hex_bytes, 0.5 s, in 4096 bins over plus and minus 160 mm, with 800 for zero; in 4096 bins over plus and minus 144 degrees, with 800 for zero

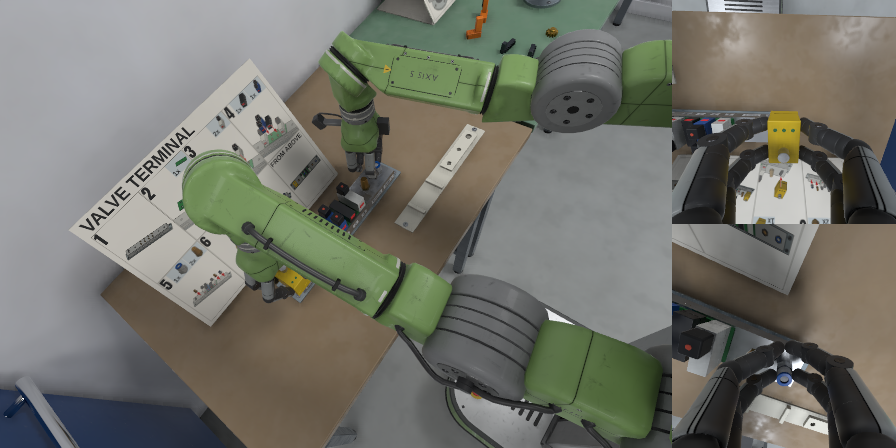R -51 641 490, 0 100 0, 21 0 98, 0, tips 18 -6 147, 18 9 147, -18 16 147, -18 -16 147. L -182 566 227, 0 100 0, -61 0 -79, 27, tips 18 21 146, 18 -22 145, -18 -22 146, -18 22 146. Base. Camera 699, -16 86 48, 98 18 0

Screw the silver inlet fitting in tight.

7D98787FD7FF7FE9B9FFF8078497D980079B7CC80078C7D680087F7D0800800800800800800E69800800800800800800800800800800800800800800800
